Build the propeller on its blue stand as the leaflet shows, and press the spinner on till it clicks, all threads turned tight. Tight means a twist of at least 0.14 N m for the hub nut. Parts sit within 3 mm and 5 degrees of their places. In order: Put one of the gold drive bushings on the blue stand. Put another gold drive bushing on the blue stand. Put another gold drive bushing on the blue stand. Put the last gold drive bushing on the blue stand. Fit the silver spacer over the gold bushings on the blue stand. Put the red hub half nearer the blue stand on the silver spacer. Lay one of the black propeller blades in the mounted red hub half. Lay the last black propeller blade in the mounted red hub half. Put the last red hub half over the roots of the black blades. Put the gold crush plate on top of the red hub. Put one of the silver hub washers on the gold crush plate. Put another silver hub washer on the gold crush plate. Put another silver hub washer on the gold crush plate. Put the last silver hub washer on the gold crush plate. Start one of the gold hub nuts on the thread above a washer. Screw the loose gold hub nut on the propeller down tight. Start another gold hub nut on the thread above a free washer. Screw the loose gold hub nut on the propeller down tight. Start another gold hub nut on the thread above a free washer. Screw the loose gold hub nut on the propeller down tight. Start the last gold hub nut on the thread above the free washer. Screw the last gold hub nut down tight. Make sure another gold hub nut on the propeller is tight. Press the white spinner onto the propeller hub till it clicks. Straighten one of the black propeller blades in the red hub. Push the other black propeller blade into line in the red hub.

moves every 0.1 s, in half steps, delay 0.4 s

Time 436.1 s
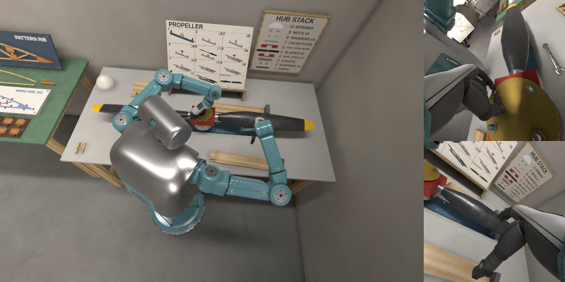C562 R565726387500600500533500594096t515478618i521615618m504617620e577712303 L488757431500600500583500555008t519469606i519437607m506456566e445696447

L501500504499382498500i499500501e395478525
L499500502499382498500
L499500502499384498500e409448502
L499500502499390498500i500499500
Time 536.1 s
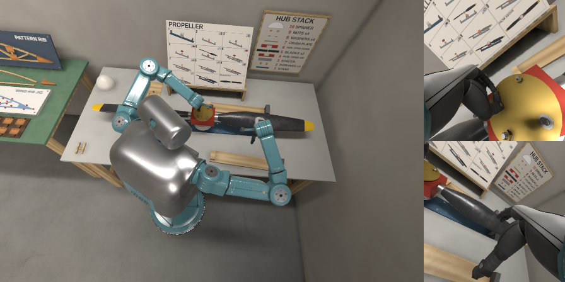C562 R565726387500600500533500594096t515478618i521615618m504617620e577712303 L489757450500600500508500400002t519466606i519443608m507455562e429682451

L501500498500438500500i500496500
L499500498500438500500t500501500m500500501e541510483
L500500500500446500500t500498500i500497500m500501503
L500500500500460500500t499497500m500501505
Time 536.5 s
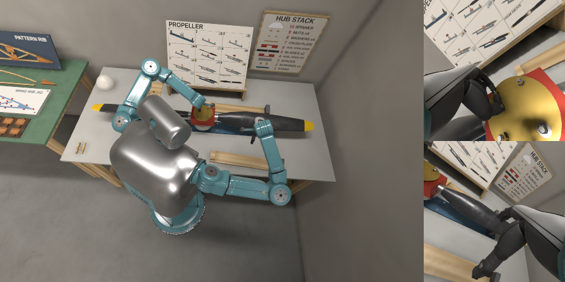C562 R565726387500600500533500594096t515478618i521615618m504617620e577712303 L489757450500600500519500402005t519469606i518441608m507455562e431682451

L499500498500472500500i500499500m500500506
L499500498501486502500m500500506
Lm500500505
L501500502500500500500t499500500m500500504
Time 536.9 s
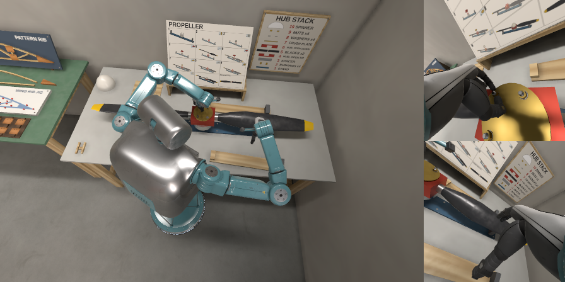C562 R565726387500600500533500594096t515478618i521615618m504617620e577712303 L489757450500600500559500419010t519471607i518437608m507456564e439684448

hold
Li499501499m500500502
hold
hold
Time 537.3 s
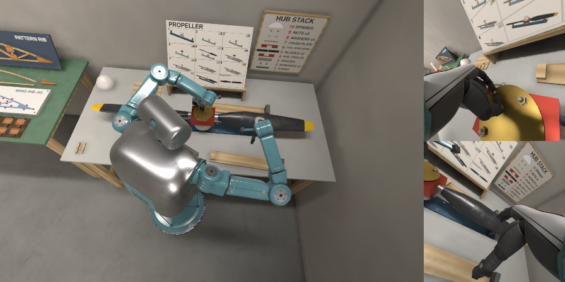C562 R565726387500600500533500594096t515478618i521615618m504617620e577712303 L489757449500600500569500427008t518469606i518436608m507456571e441686447

Lt500495500i501505500
hold
L499500498500502500500t500498500i501505500
Lt500501500i499500500
L498500501500504500500t501494496i501506496m500500499
L500500500500506500500t501486492i502513492m500500497
